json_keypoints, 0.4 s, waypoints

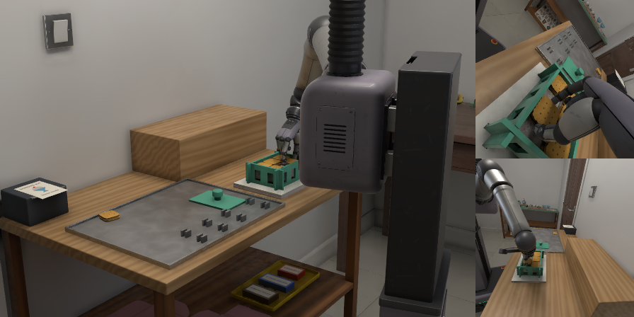R 307 -495 869, 0 1 -100, 29 96 1, 24, tips 13 14 104, 13 64 105, 6 38 53, -9 36 47. Base. Camera -209 1184 1421, 36 -89 -30, -93 -37 -1
{"arm": {"points": [306.6, -495.8, 989.1, 300.6, -516.1, 868.9, 313.2, -473.8, 869.3], "thumb": [13.0, 14.2, 104.3], "index": [12.8, 63.8, 104.9], "middle": [5.6, 38.0, 52.9], "ring": [-9.1, 36.1, 46.6]}, "base": [0.0, 0.0, 0.000]}

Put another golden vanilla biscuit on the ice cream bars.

{"arm": {"points": [307.5, -493.7, 985.4, 303.4, -507.8, 865.4, 311.9, -480.1, 865.4], "thumb": [12.5, 17.2, 103.7], "index": [12.8, 60.4, 104.4], "middle": [5.6, 38.0, 52.8], "ring": [-9.2, 36.1, 46.5]}, "base": [-0.1, 0.6, 0.000]}
